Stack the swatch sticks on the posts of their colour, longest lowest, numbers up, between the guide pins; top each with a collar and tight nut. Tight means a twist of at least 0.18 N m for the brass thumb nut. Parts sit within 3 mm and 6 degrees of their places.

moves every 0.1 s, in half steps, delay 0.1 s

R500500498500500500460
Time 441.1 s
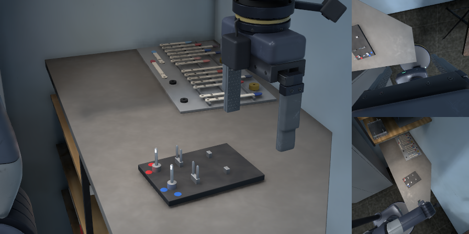C526 R526584412500600500542500409110e447513387

R504500493500502500460
R510504484500504500460
R519508467500510500460
R527512451500518500460
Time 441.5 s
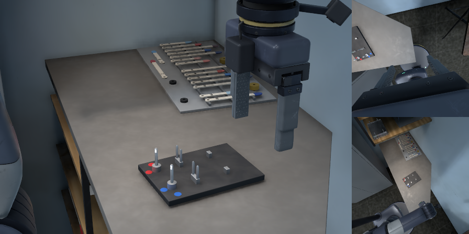C526 R528585410500600500540500408084e448513387

R537514436500524500460
R545518426500530500460
R548520422500534500460
R543518426498536500500
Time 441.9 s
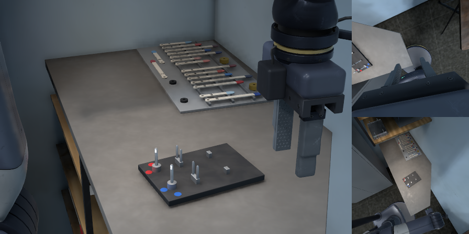C526 R536588396499600501521501402048e453513388

R542516429498536500500
R539516433498536500500
R539516433498536498500
R537516436500534498500
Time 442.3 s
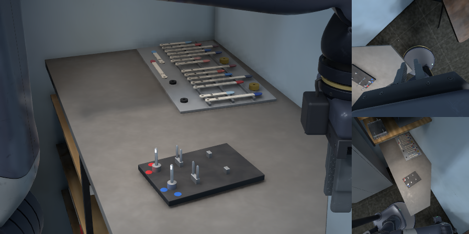C526 R545592380499600500494500400022e462514386

R537516436500534500500
R538516439498536500500
R536514440498536500500
R534514440500536500500
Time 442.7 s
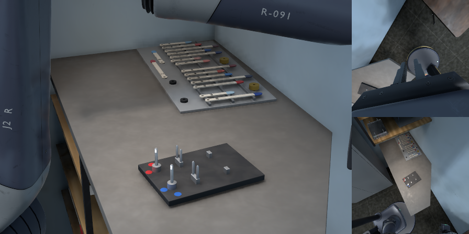C526 R553596367500600500468500405022e472517382

R536516438500536500500
R536516438498534500500
R536514438498534500500
R537514436500536498500
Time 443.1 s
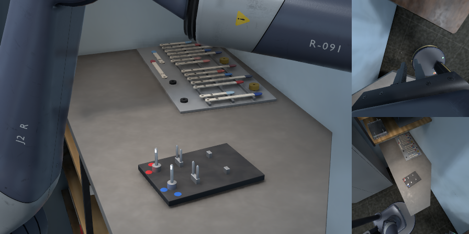C526 R561599353499600500444500417022e482521377

R539516435500536498500
R539516433498536500500
R542518431498536500500
R543518426500534500500
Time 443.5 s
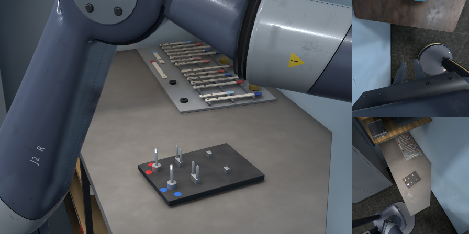C526 R570603339500600500423500436022e492527370

R543518427500532500500
R539516433498528498500
R532514446498522498500
R524510454498516500500
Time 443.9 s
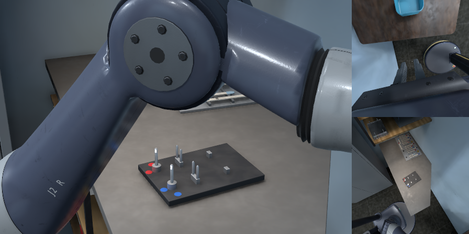C526 R579606323500600500411500455022e502537361

R517506469500510500500
R511504480500506500500
R504502491
R501500496
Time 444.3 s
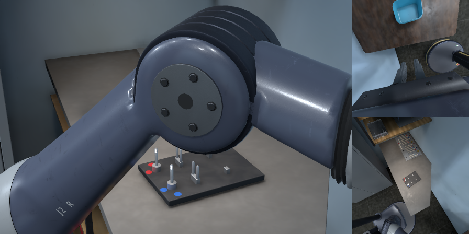C526 R582608317499600500408500461022e508544356

hold
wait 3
R498498502
R497496503
hold
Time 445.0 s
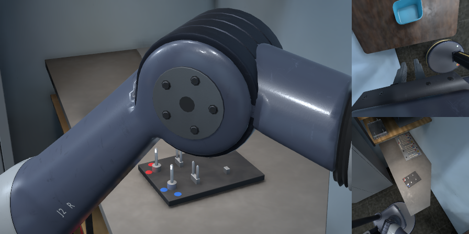C526 R582608317500600500408500461022e508544356

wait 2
R498500500
R498510500e498510500
R498526500e498526500
R498536502e498536502
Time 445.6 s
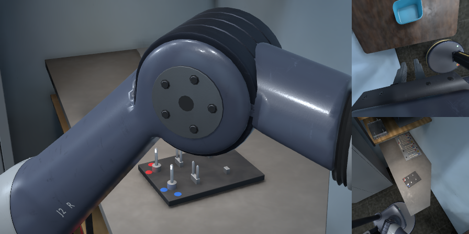C526 R582609317500600500408500461022e508545356

R498530502e498534502
R500514502e498520502
hold
R498500500
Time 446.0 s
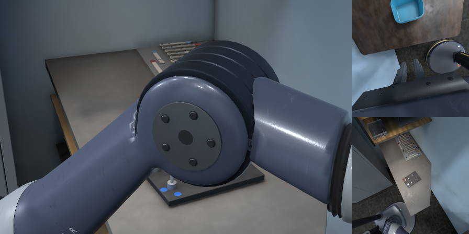C526 R582615317500600500408500461022e508551356

hold
hold
hold
B500500503
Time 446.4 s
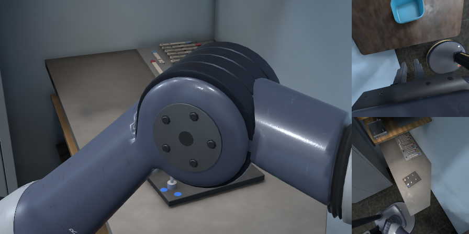C526 R582615317500600500408500461022e508551356

B501501510
B501502518
B501504527
B502505535
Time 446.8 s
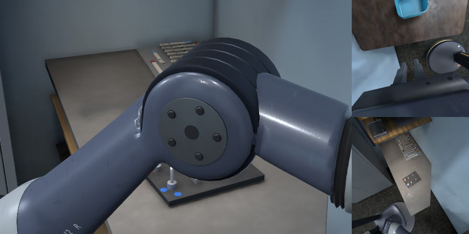C526 R584615323499600500409500458022e508551359

B502505544
B503506551
B503507557
B503508563
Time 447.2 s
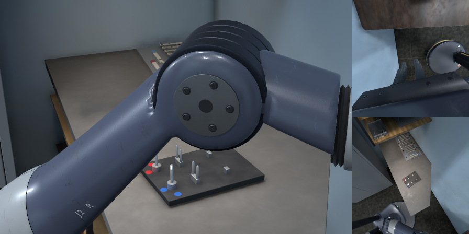C526 R591615348499600500416500445022e510551371

B503508570
B504509573
B504510578
R498498502 B504510579
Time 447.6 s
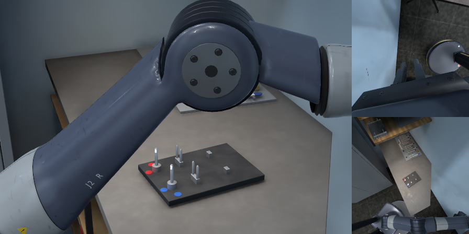C526 R594615386499600500430500429022e510551391

B503510582
B504510581
B504510582
B504510579
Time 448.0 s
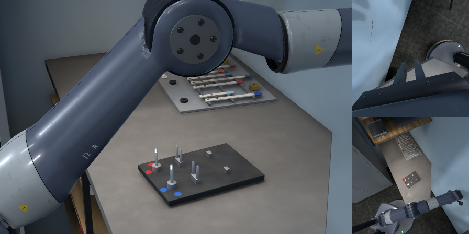C526 R586615430499600500449500414022e505551414

B503510579
B503509576
B503508570
B504508566
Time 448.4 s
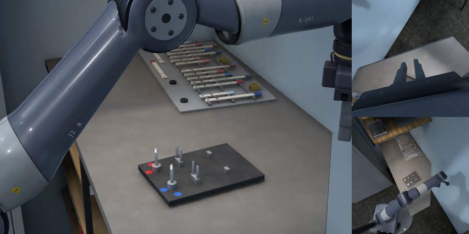C526 R570615469500600500471499404022e494551435

B504508560
B503507554
B502506546
B502504538
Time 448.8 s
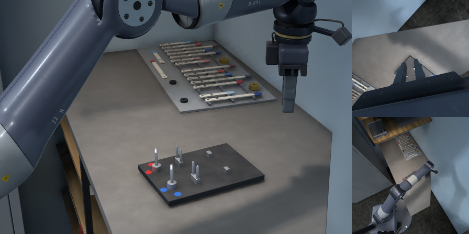C526 R552615495500600499488499401022e482551449

B501503530
B501503522
B501502513
B502500505
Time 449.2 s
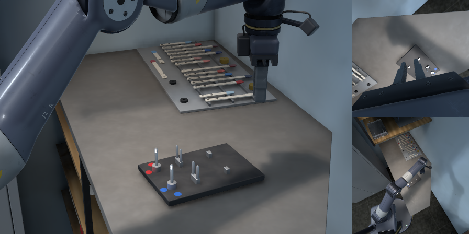C526 R542615506500600500496500400022e476551455

B507498504
B516495508
B527491514
B538488519
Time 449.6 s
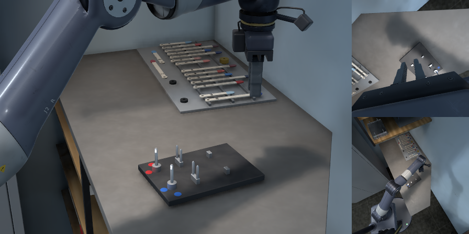C526 R541615513500600500498500400022e475551459

B546485524
B553484528
B558483531
B562481532
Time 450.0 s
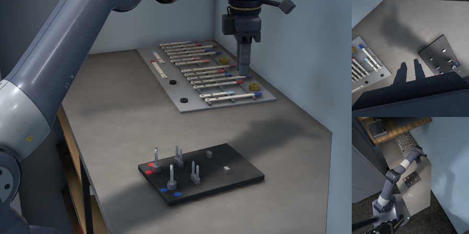C526 R538615543500600500506500400022e476551482

B564480533
B563481533
B561482533
B557483531
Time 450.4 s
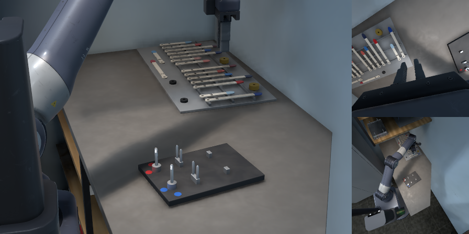C526 R531615582500600499516500401022e475551515

B552484528
B544486523
B536489519
B526492514
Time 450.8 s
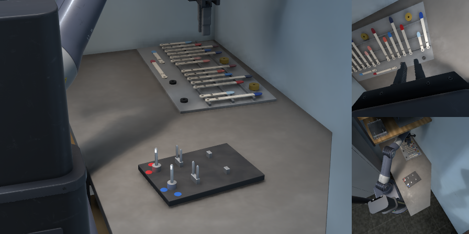C526 R522615612500600499524499403022e472551542

B516495508
hold
hold
B500500500
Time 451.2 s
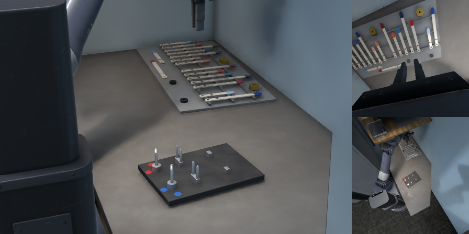C526 R519615619500600499526499403022e470551551

R498504500
R498516500e500518500
R498530498e500536500
R500544498e500546500
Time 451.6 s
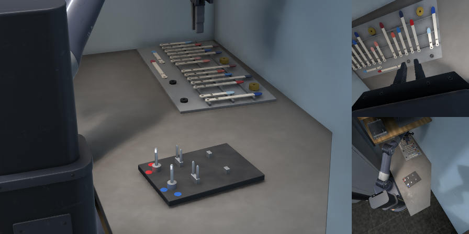C526 R519618619500600499526500403022e470553551

R500550500e500544500
R498550498e500544502
R498544498e500542500
R500542500e500542500
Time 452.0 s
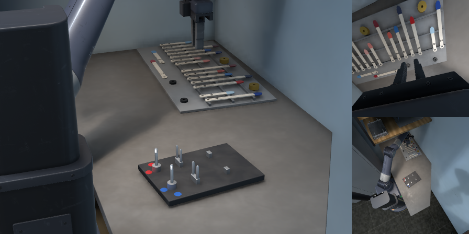C526 R519629619500600499526500403022e470563551

R500538500e500540500
R498538498e500540500
R498538498e500542500
R500538500e500542500
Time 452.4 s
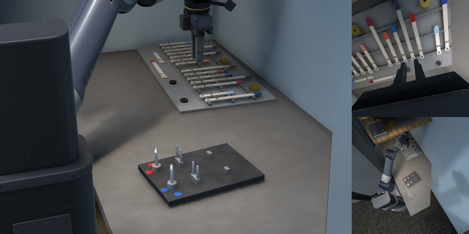C526 R519638619500600499526500403022e470572551

R500530500e500540500
R498518498e500530500
hold
hold
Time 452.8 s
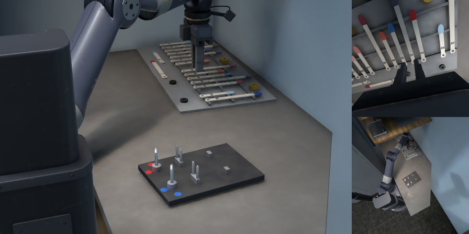C526 R519644619500600500526500403022e470580551

hold
hold
hold
R506500501
R512500503500498498500
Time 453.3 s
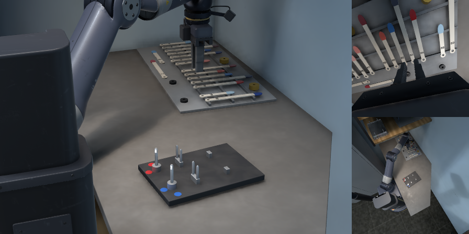C526 R519644619500600500526500403022e470580551

R510500502
R506500501
hold
hold
